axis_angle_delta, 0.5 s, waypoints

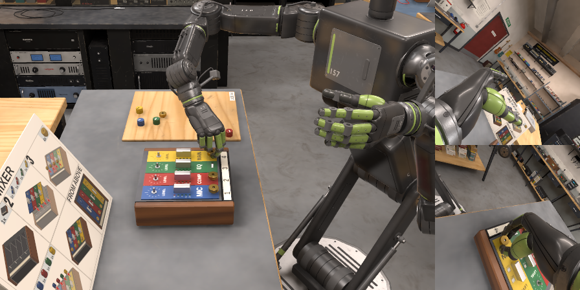R 449 -133 93, -2 0 -100, -12 99 0, 21, tips 15 26 124, 25 62 127, 6 62 126, -10 40 66, -22 39 59. L 469 255 420, 63 -77 9, -76 -64 -13, 96, tips 15 12 123, 21 -106 124, 4 -106 125, -13 -107 122, -28 -104 102. Base. Camera 1007 709 782, -47 -69 -55, -83 56 2

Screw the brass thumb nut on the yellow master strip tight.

right position: -0.1 0.0 0.0; rotation: -0.15 0.14 -0.98 1.3; gripper: 0.2; thumb: 0.2 2.2 -0.6; index: -0.3 -1.3 -0.5; middle: 0.0 -1.1 -0.5; ring: 0.0 0.0 -0.5; little: 0.1 0.1 -0.3
left position: 0.0 0.1 -0.1; rotation: -0.62 -0.78 -0.04 0.1
base: 0.0 0.0 0.0
